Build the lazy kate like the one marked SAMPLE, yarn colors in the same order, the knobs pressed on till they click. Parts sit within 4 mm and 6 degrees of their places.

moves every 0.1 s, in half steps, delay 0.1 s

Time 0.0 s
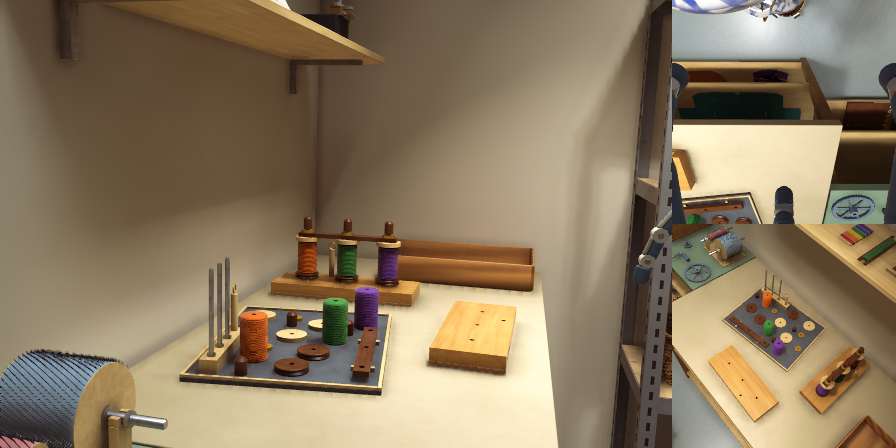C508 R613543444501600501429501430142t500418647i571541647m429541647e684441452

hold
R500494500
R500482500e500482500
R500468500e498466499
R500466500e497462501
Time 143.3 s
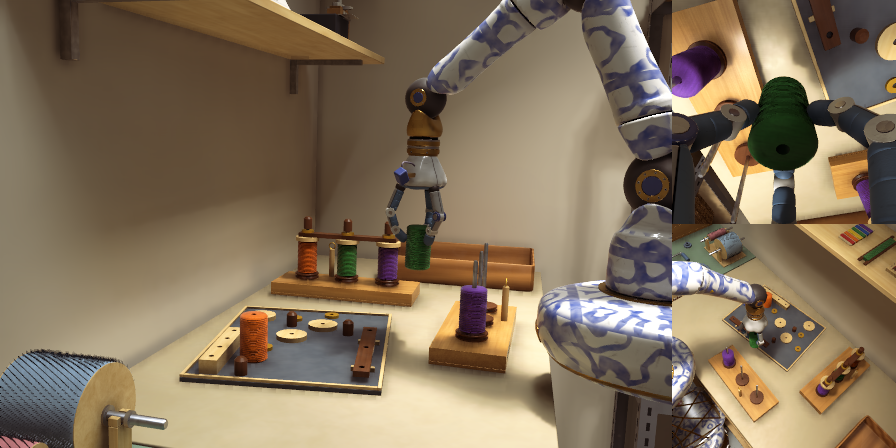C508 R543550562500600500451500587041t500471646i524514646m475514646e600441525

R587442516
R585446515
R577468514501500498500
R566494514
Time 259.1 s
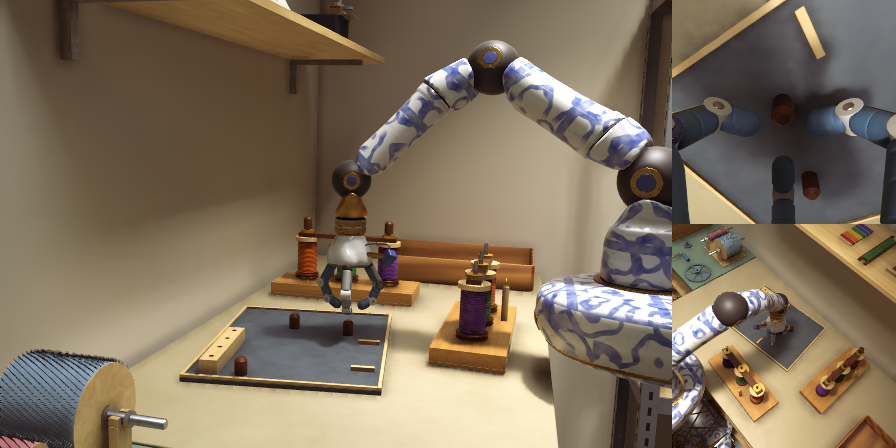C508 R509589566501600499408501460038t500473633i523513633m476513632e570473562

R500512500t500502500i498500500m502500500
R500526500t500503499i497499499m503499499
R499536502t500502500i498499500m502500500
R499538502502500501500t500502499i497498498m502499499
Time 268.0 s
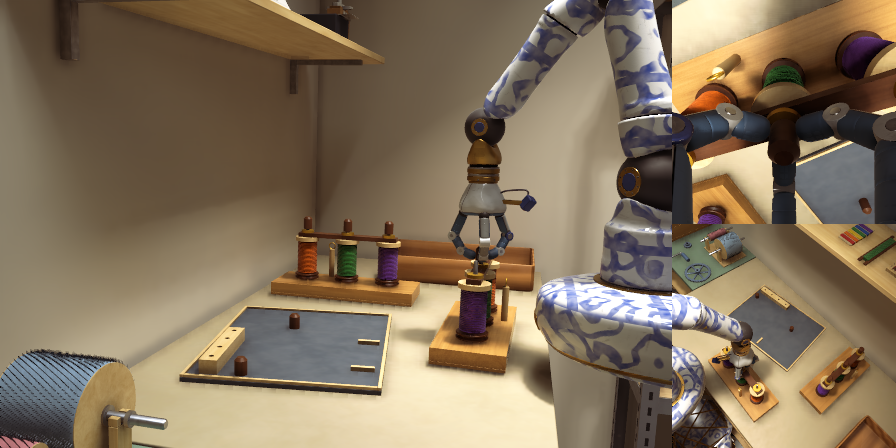C508 R571563567503600498408502460025t500479632i517509632m483510632e616439542

hold
hold
Rm499500500
R500496500
R498478499
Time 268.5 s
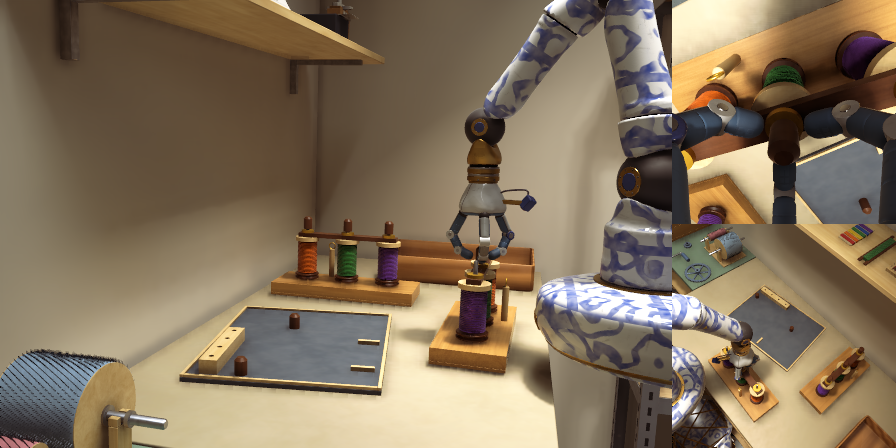C508 R571563567503600498408502460033t500475633i521512633m479513633e616439542

R496456500
R480432502
R455422502
R426448505
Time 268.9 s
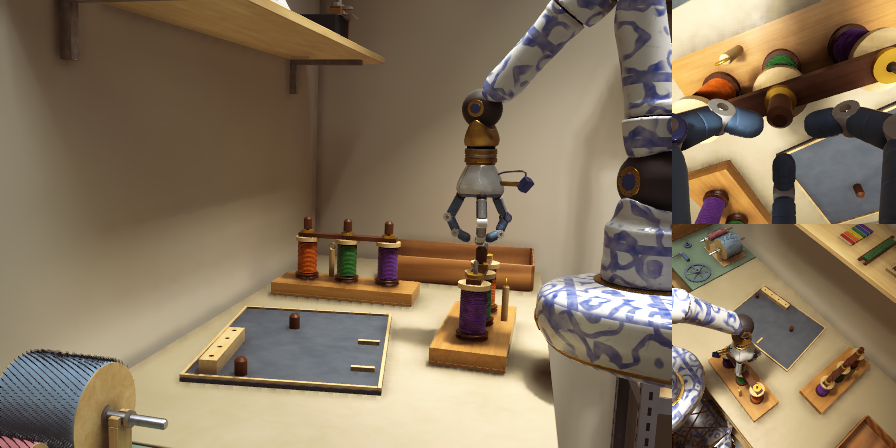C508 R568552567503600498408502461034t500475633i521512633m479512633e618437535

R405486508e464518567
R397524512
R399546510
R400554509501500503500
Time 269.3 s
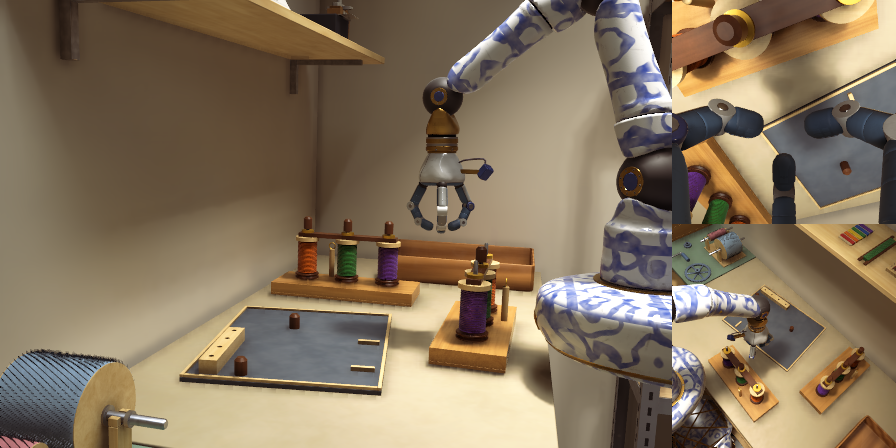C508 R549551569504600498408503460034t500475633i521512633m479512633e612440545

R400556509
R402556509
R400558509
R400558509503500503500
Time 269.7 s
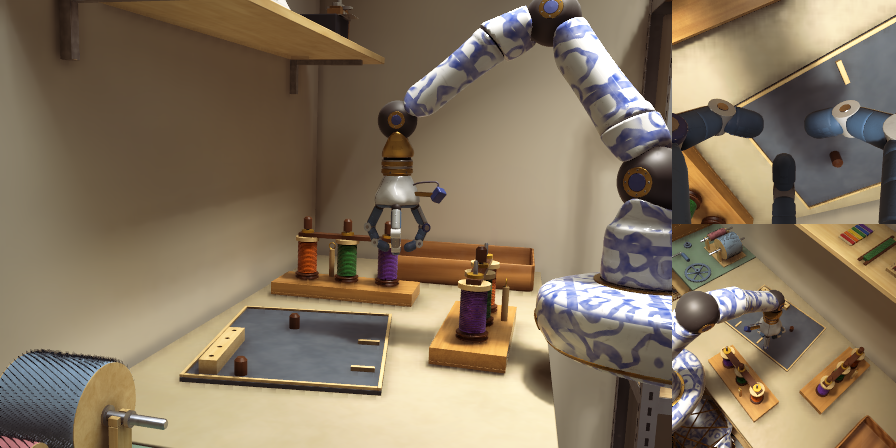C508 R528563571503600498408502460034t500475633i521512633m479512633e595452559

R402558509
R402556509
R400556509
R400558509
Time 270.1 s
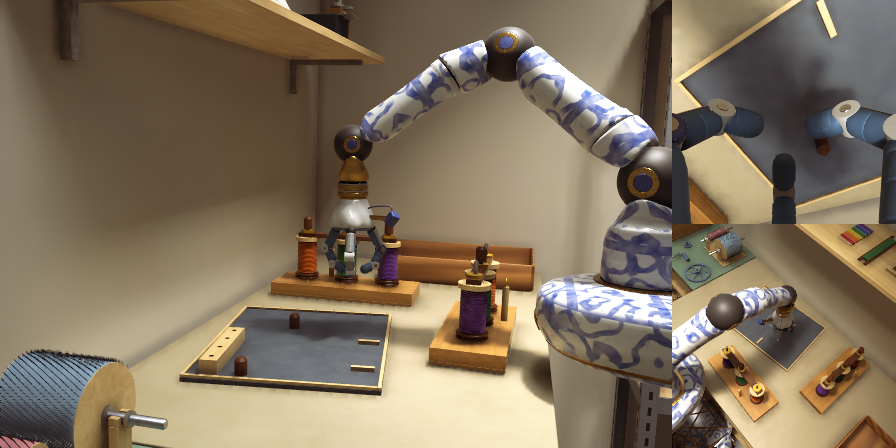C508 R508574573503600499408502461034t500475633i521512633m479512633e577467564

R405556508502500505500
R415550509
R425542506
R446532505
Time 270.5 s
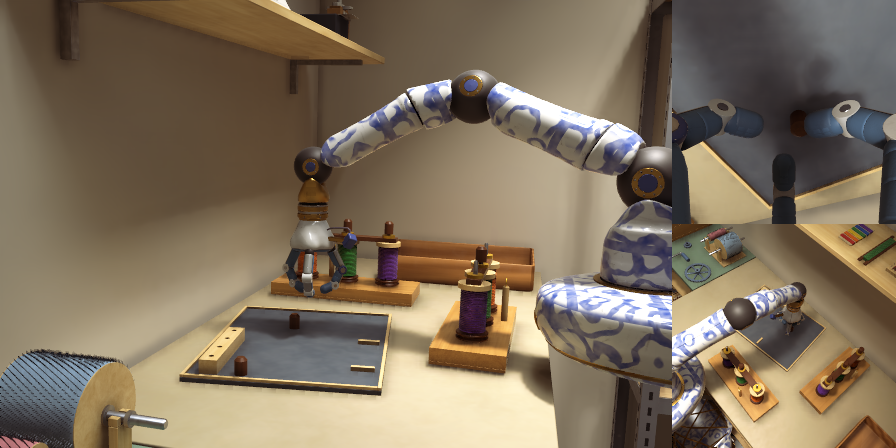C508 R489585575502600499408501461034t500475633i521512633m479512633e563486563

R466522503
R484510502
hold
hold
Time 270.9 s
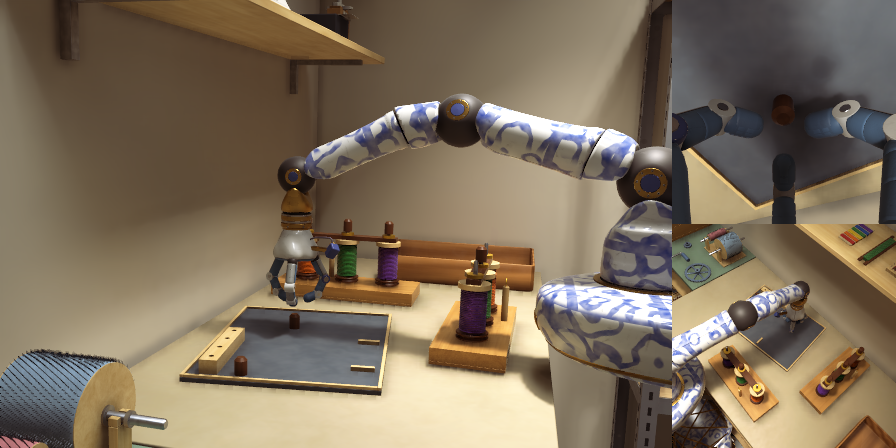C508 R483589575501600500408501461034t500475633i521512633m479512633e557497560

hold
R500514500
R500528500
R499538502
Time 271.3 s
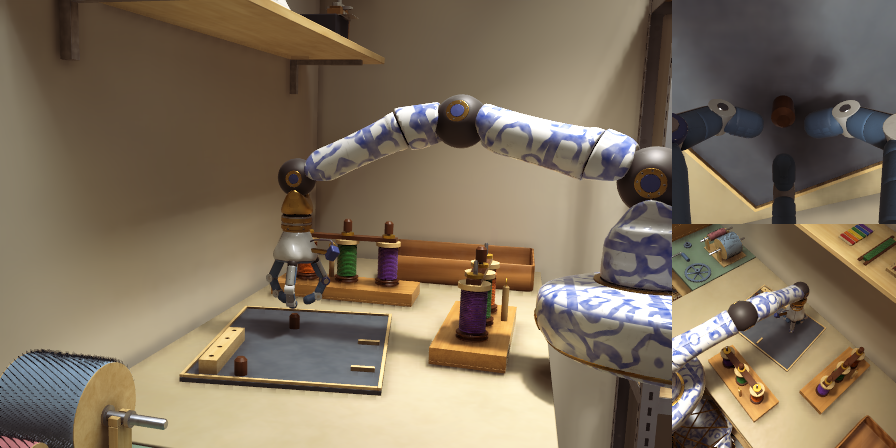C508 R483591575501600500408501461034t500475633i521512633m479512633e557497561

R499540502
R500532500
R501522498
R500510500
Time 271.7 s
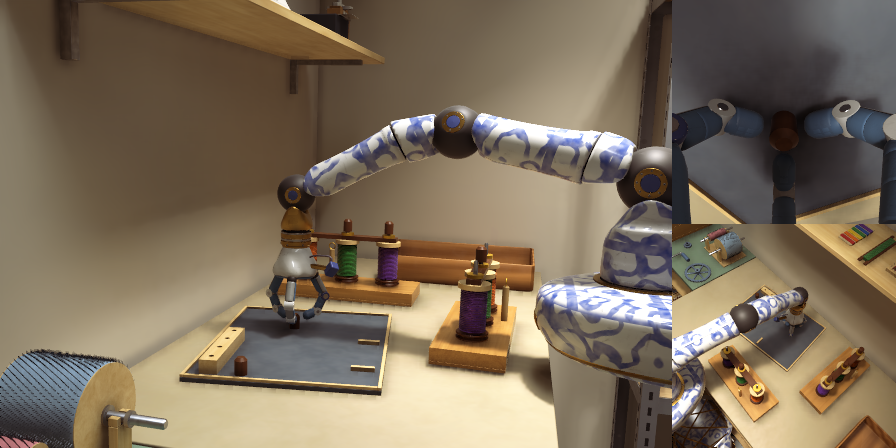C508 R483598576501600500408501461034t500475633i521512633m479512633e555502561

R500504500
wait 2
Rt500503500i498499500m502499500
Rt500505500i496497500m504497500
Rt500505500
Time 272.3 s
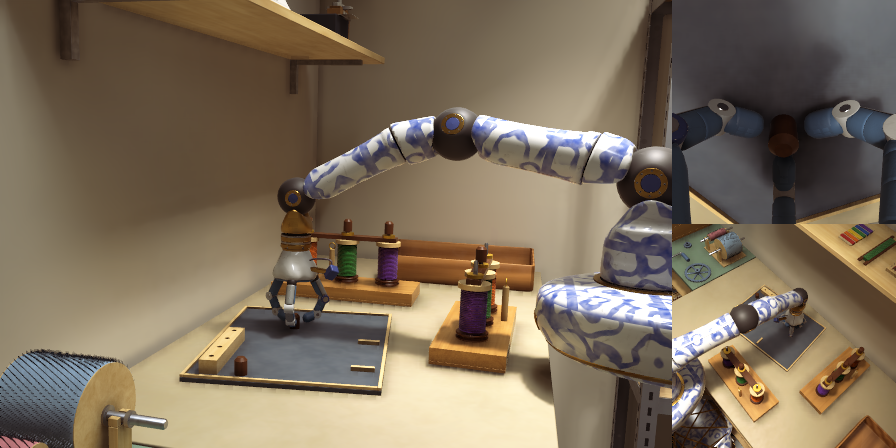C508 R483599576501600500408501461033t500476633i521512633m479512633e555503561

Rt500504500i496497500m504497500
Rt500503500i495498500m505498500
Rt500503500i495498500m505498500
Rt500503500i495498500m505498500
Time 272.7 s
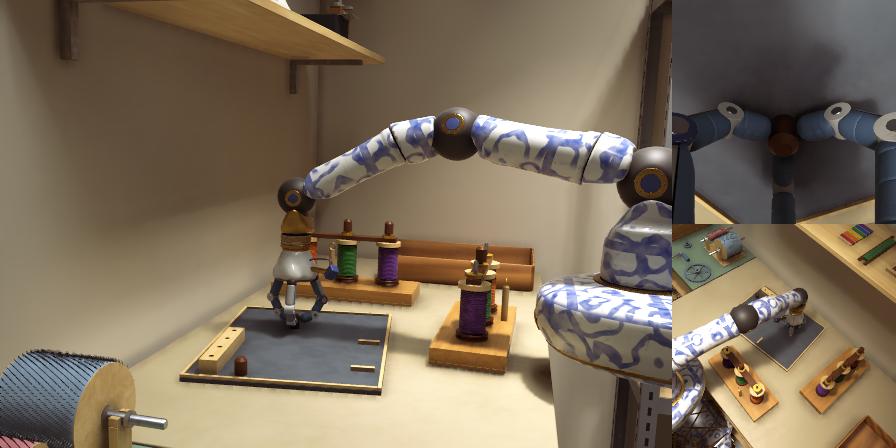C508 R483599576501600500408500461022t500481633i516509633m483509633e555503561

Rt500504500i499500500m501500500
Rt500504497i493496495m507496495
Rt500509493i487492489m513492489
R500496500t500512490i482489484m519489484
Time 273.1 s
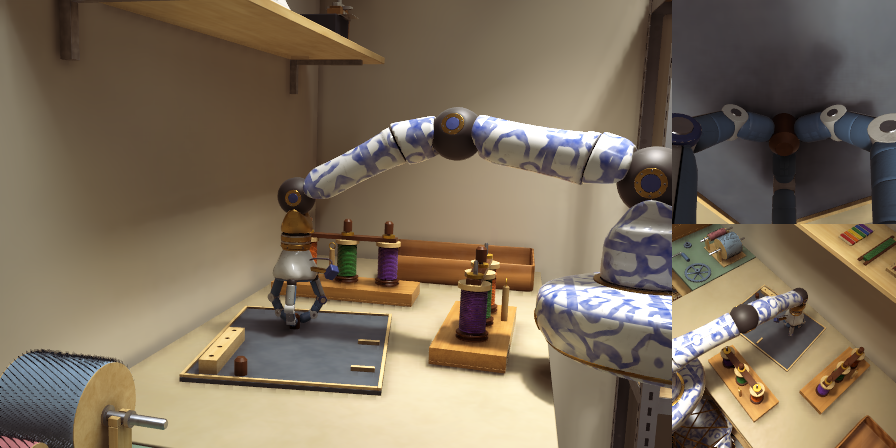C508 R483599576501600500408500461017t500484633i514509633m485509633e555503561

R500480500t500511492i483490486m517490486
R504460500m517491487
R517438501e523446512
R533420506
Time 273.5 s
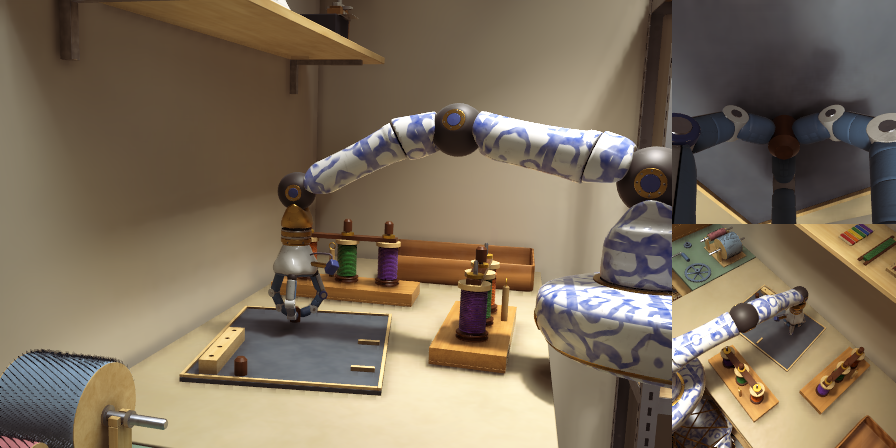C508 R483595575501600500408501461015t500484632i514507632m487507631e556500561

R552414510
R568420510
R581432514
R589444515
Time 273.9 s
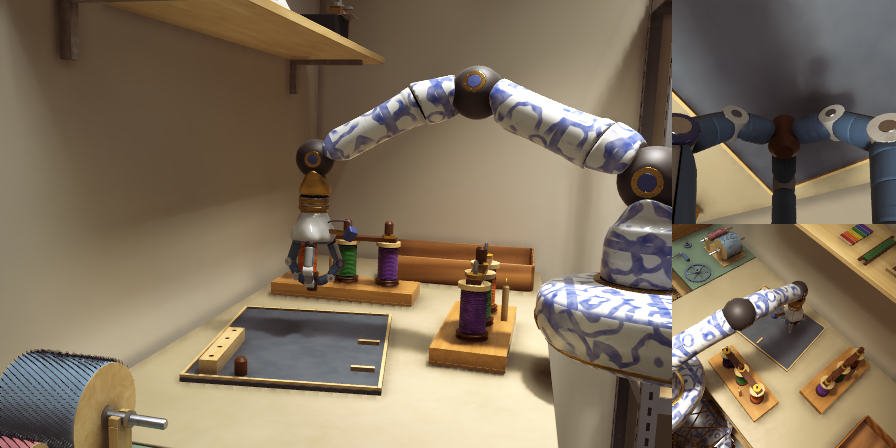C508 R493578577500600500408500461015t500484632i514507632m487507631e566482564

R598456517
R602466516
R604472517
R606474518
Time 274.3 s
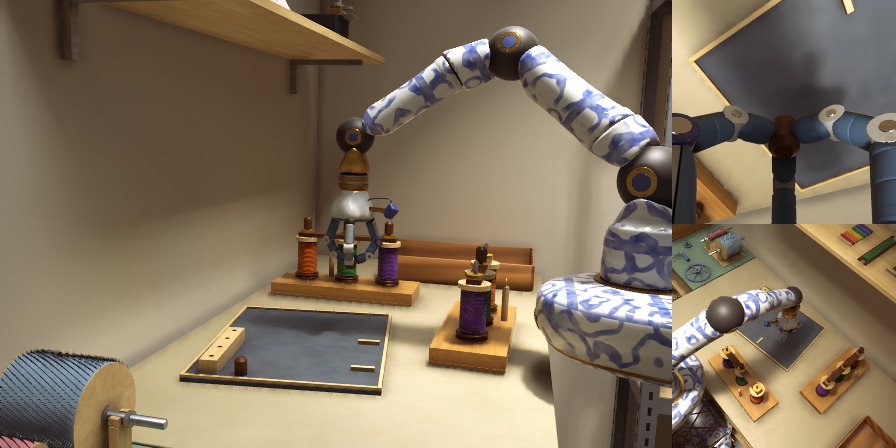C508 R512569580500600500408500460015t500484632i514507632m487507631e581465566

R606476518
R606476518e575454489
R604476517e573458484
R604476517e570460476
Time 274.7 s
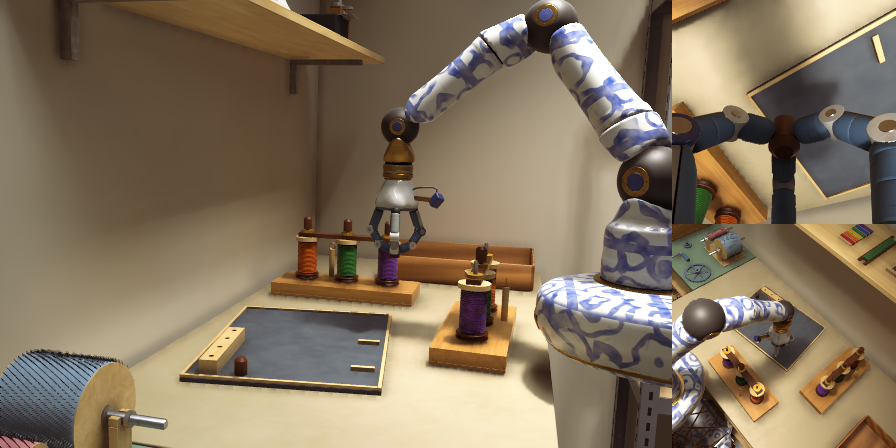C508 R534563584500600500408500461015t500484632i514507632m487507631e597453563

R604476517e566462470
R606476518500500496500e564466465
R604476517
R599476517
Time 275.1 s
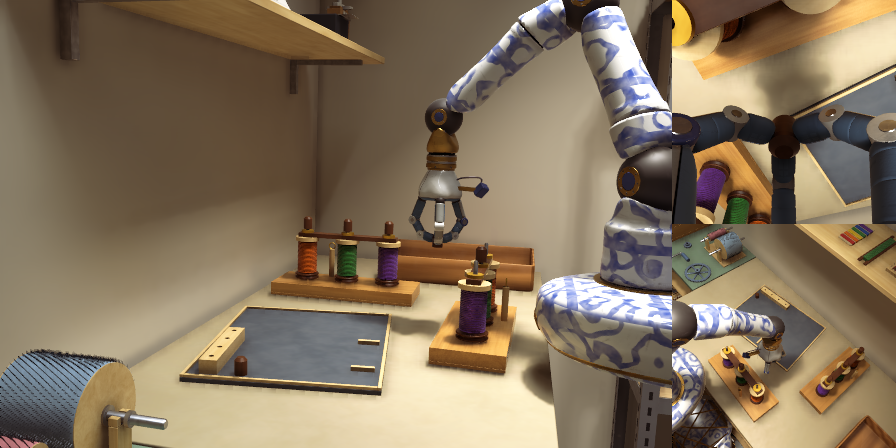C508 R556558587500600500408500460015t500484632i514507632m487507631e612445557

R588480514
R573482512
R552488510
R534492506
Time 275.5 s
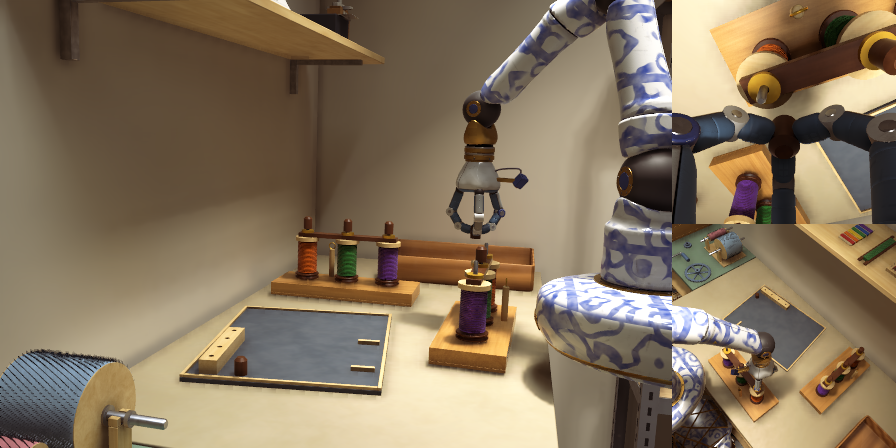C508 R574554590501600500408501461015t500484632i514507632m487507631e621440548

R516496503
hold
hold
hold
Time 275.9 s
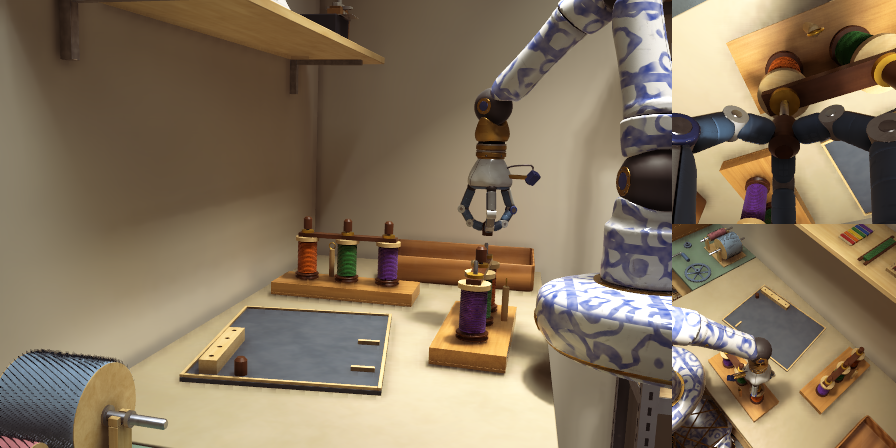C508 R579553591501600500408501460015t500484632i514507632m487507631e622439545

R499510502
R497520501503500499500
R497520501t500511492i482491486m516492488
R500516500
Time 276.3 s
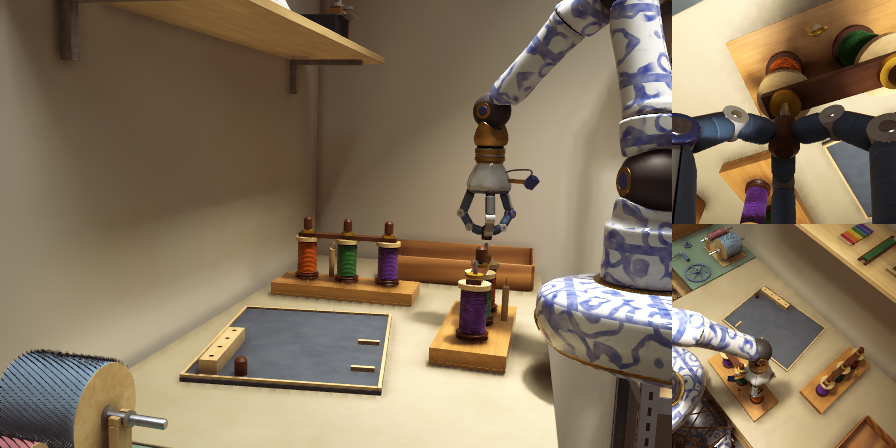C508 R579556591502600500408502460015t500484632i514507632m487507631e622439547

R500514500
R500512500
R500506500
hold
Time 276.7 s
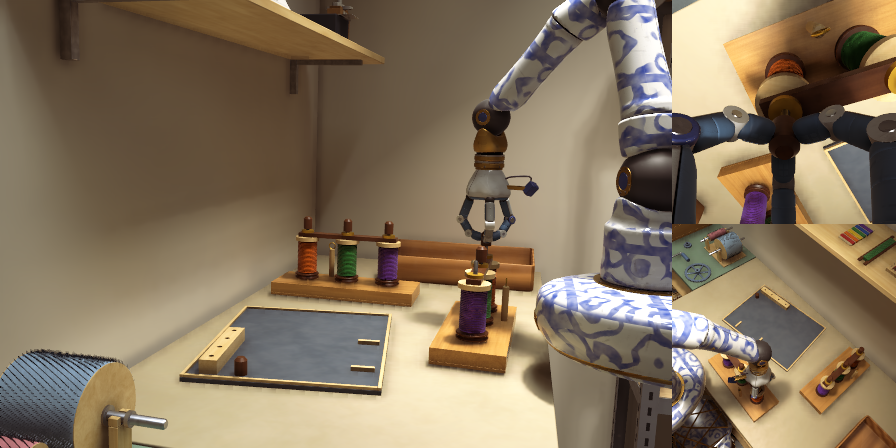C508 R579558591502600501408502460015t500484632i514508632m487507631e621440549

hold
hold
R500510500
R500520500
R500524500
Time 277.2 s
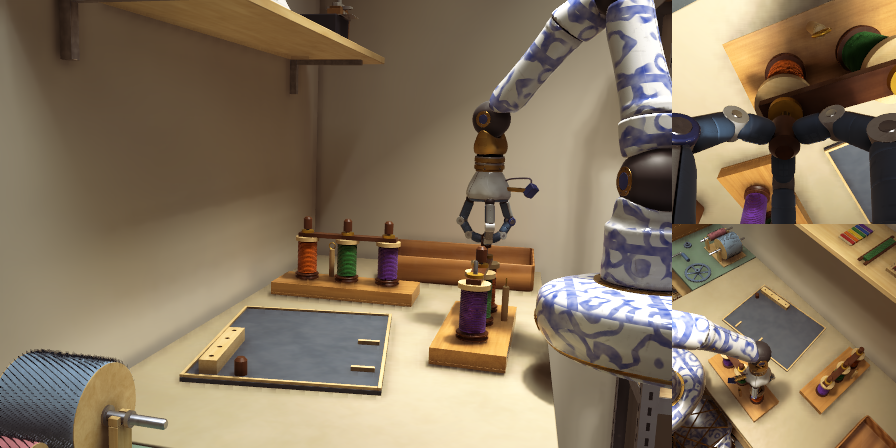C508 R579560591502600501408502461015t500484632i514508632m487507631e621440550

R500520500
R500516500m517493488
R500520500
R502520501m517491488
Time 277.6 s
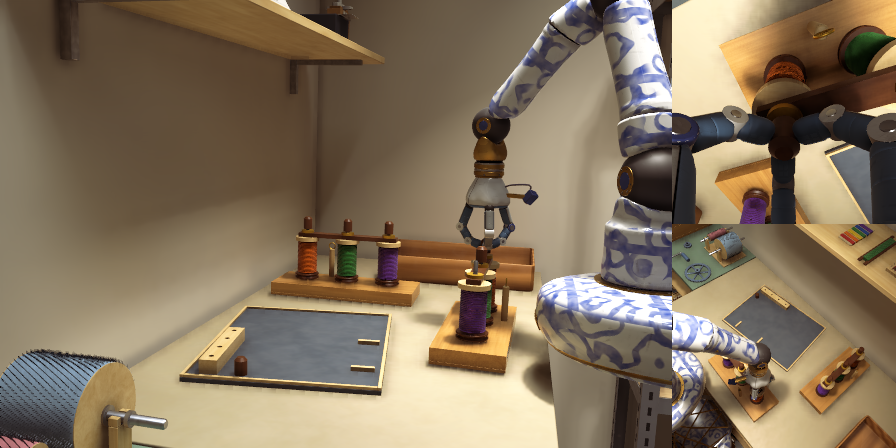C508 R578562591502600501408502460015t500484631i514508631m487507631e620441552

R502518501
hold
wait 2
R500504500
R500498500
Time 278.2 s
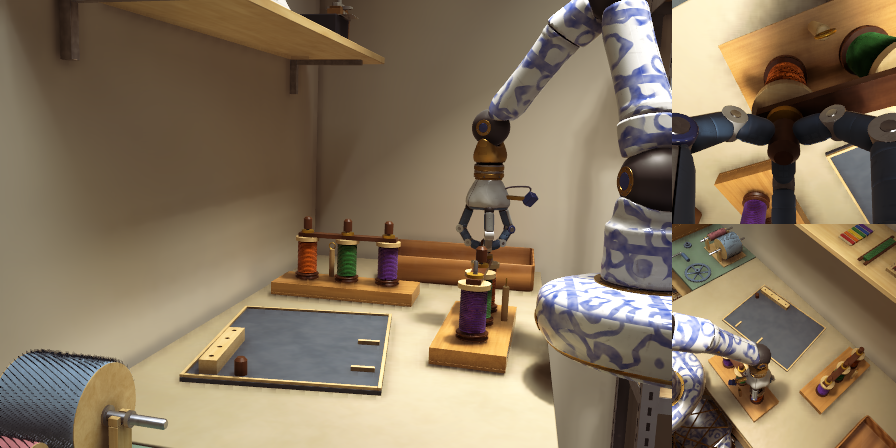C508 R579563591502600501408502460015t500484630i514508631m487507631e620442553

R500494500
R500490500
R500490500
hold
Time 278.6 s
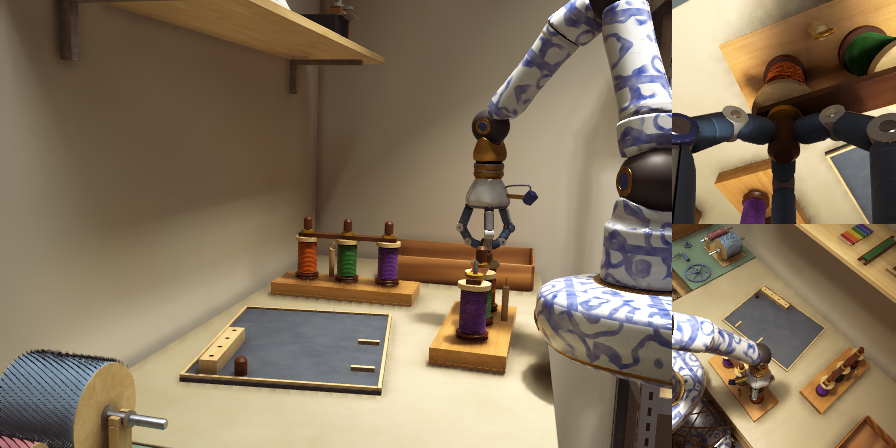C508 R578562591502600501408502460015t500484631i514508632m487507632e620441552

hold
hold
R500504500
R500510500
R500508500
